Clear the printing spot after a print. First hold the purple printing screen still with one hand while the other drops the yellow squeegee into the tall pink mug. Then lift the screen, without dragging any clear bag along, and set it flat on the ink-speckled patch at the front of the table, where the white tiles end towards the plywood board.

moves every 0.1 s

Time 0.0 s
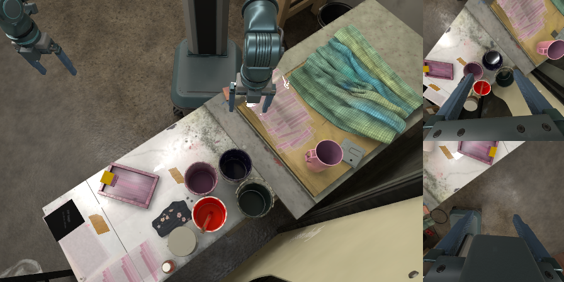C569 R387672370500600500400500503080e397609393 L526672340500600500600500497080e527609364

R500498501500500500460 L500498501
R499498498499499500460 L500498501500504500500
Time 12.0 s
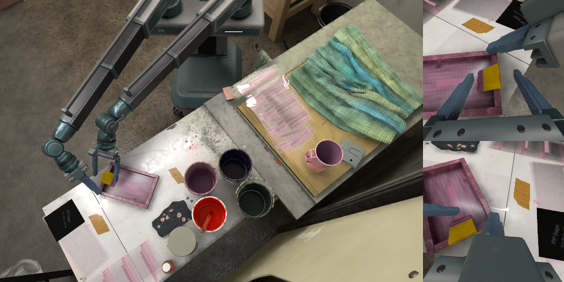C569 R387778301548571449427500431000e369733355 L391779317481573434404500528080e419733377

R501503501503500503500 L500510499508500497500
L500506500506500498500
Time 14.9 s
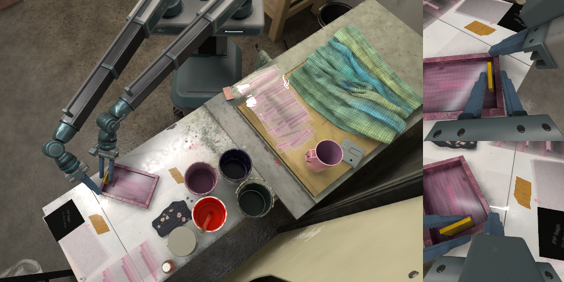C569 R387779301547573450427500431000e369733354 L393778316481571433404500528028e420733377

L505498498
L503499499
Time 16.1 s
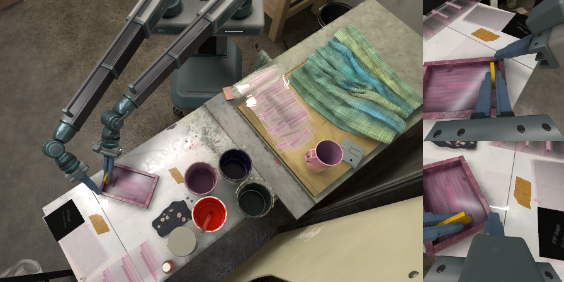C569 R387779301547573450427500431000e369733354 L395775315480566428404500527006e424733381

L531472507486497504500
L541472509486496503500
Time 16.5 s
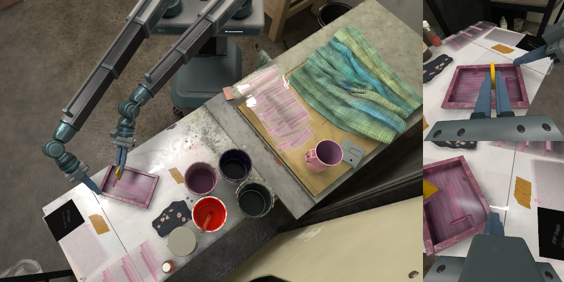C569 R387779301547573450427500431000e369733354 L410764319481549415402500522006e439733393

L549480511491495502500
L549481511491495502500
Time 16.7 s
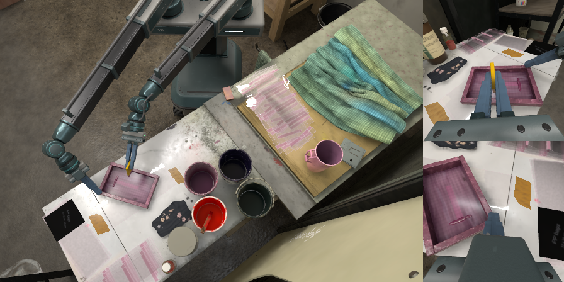C569 R387779301547573450427500431000e369733354 L423758322484540410402500518006e448733398

L549481512491494501500
L550481512491494501500
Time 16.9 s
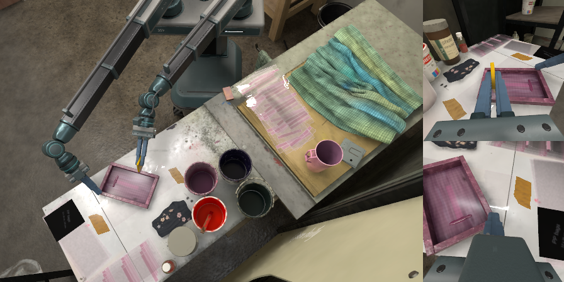C569 R387779301547573450427500431000e369733354 L434754324487534407401500513006e456733403

L550480512491494501500
L550480512491494501500
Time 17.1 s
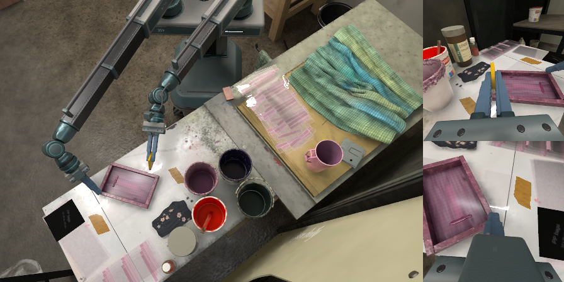C569 R387779301547573450427500431000e369733354 L445750327491527404400500509006e464733407

L550480511491494500500
L550481511492494500500
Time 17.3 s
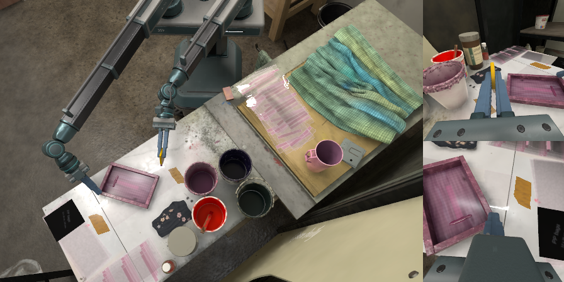C569 R387779301547573450427500431000e369733354 L456746329495521402400500505006e471733412

L550481510492494500500
L551481509492493500500
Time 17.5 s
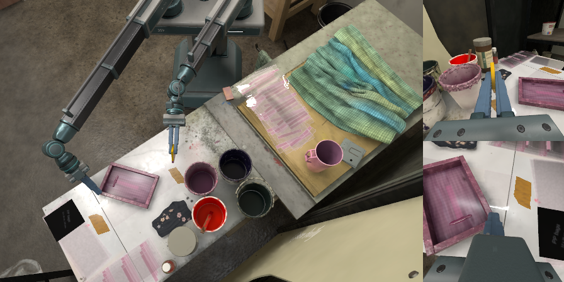C569 R387779301547573450427500431000e369733354 L467743332500515401400500500006e479733415

L551482507492493500500
L552483506493493500500
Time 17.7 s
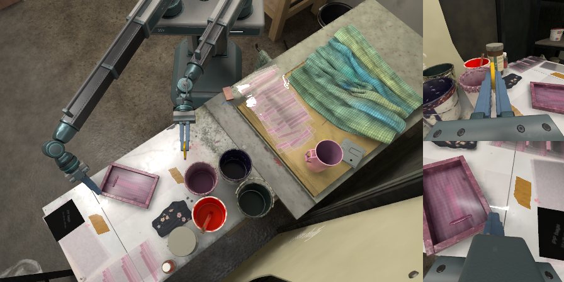C569 R387779301547573450427500431000e369733354 L479739333505509401400500495006e486733417

L553484505493493500500
L553485505494493499500
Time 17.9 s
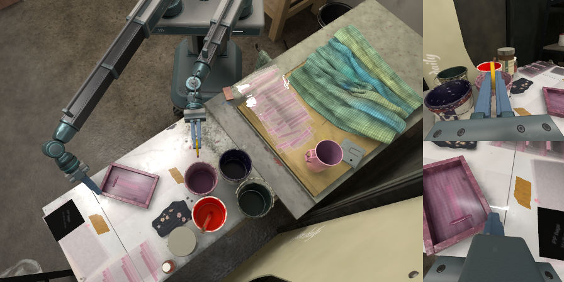C569 R387779301547573450427500431000e369733354 L487737334508505400400500491006e493733419

L552487503495493499500
L552488502495493499500
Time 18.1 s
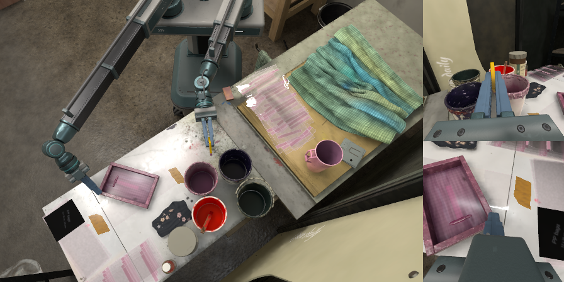C569 R387779301547573450427500431000e369733354 L502733335515500401401500485006e500733420

L553489501495492499500
L554490500496492499500
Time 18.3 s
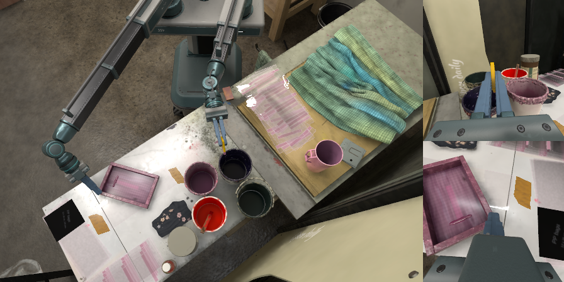C569 R387779301547573450427500431000e369733354 L514731335520496402402500480006e507733420

L554491499497492499500
L553492498497492500500
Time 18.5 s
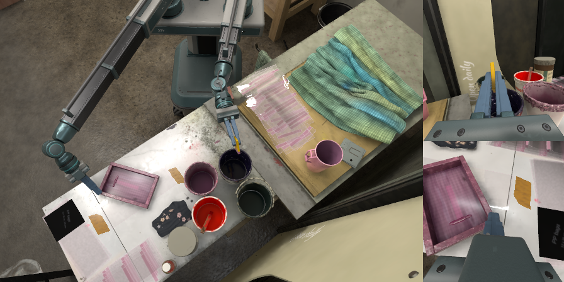C569 R387779301547573450427500431000e369733354 L526729335526494404403500474006e514733419

L553493497497492500500
L554493497498492499500
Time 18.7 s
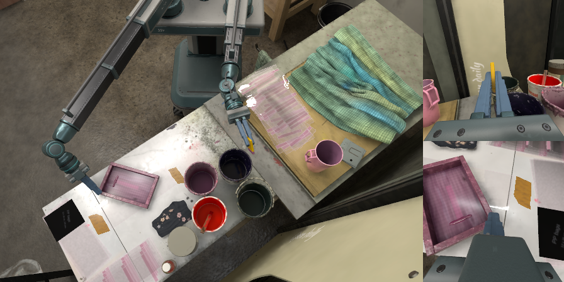C569 R387779301547573450427500431000e369733354 L537728334532492406405500468006e521733417

L554494498498492499500
L553494498498492499500
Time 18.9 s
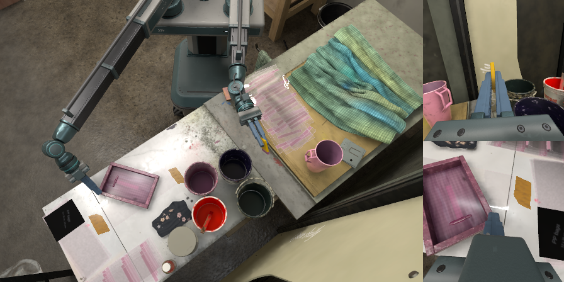C569 R387779301547573450427500431000e369733354 L549727333537490408407500463006e528733415

L553494498498492499500
L553495498498492500500
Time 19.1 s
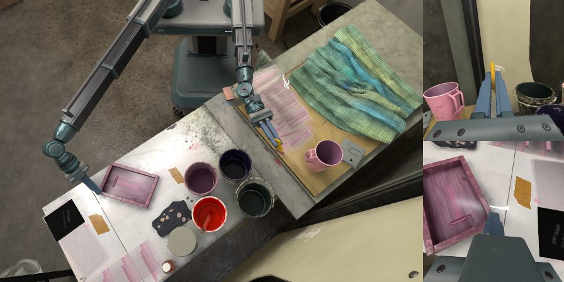C569 R387779301547573450427500431000e369733354 L561726333542488410410500457006e535733413

L553496499499492500500
L554496499499492499500
